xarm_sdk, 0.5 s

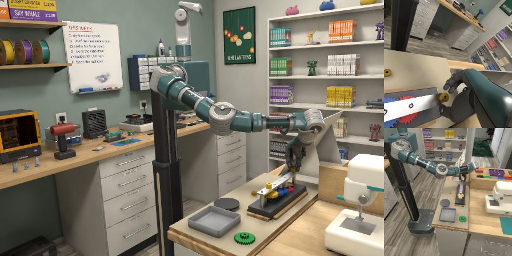R 565 17 123, 0 -1 -100, -72 69 -1, 32, tips 15 23 124, 24 70 125, 6 70 125, -10 40 66, -22 39 60. Base. Camera 990 -1192 550, -60 78 -20, 80 60 -5
arm.set_servo_cartesian([565.4, 16.6, 123.5, -179.6, -0.6, -133.5])
arm.set_gripper_position(286)
arm.move_thumb(14.7, 23.1, 124.3)
arm.move_index(23.9, 70.4, 125.3)
arm.move_middle(6.2, 70.5, 124.9)
arm.move_ring(-10.1, 40.1, 65.9)
arm.move_little(-21.7, 38.7, 59.7)
base.move(0.0, 0.0, 0.0)

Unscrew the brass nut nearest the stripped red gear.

arm.set_servo_cartesian([563.7, 17.9, 123.3, -179.7, -0.5, -196.6])
arm.move_thumb(14.8, 22.9, 124.3)
arm.move_index(24.2, 69.9, 125.2)
arm.move_ring(-10.2, 40.4, 65.4)
arm.move_little(-21.2, 39.2, 59.3)
base.move(-0.1, 0.1, 0.0)
